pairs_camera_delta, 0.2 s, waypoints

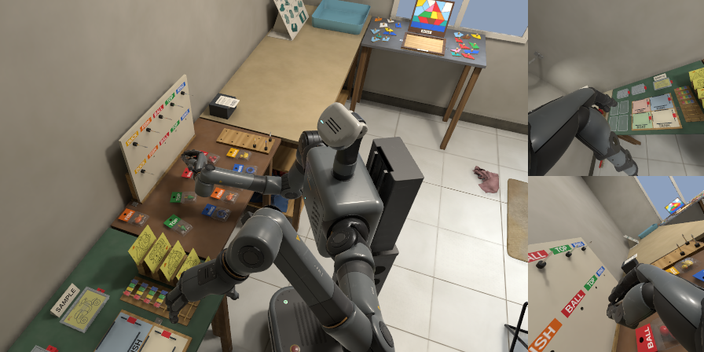R -342 -89 1724, -81 -26 53, 55 -66 52, 7, tips 17 33 123, 24 56 125, 6 57 125, -13 51 121. L -120 248 795, -1 70 71, 99 -10 11, 96, tips 17 13 122, 29 -106 123, 6 -107 125, -18 -107 121. Base. Camera 2098, 1 -70 -71

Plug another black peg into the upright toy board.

R: position x=-44 y=+18 z=-26 rotation rx=+0.7 ry=-12.7 rz=+1.6 grip=-7 thumb thumb_x=+1 thumb_y=+11 thumb_z=-3 index index_x=-1 index_y=-8 index_z=-3 middle middle_x=+0 middle_y=-5 middle_z=-2 ring ring_x=+0 ring_y=+0 ring_z=+0 | L: position x=+0 y=+0 z=+0
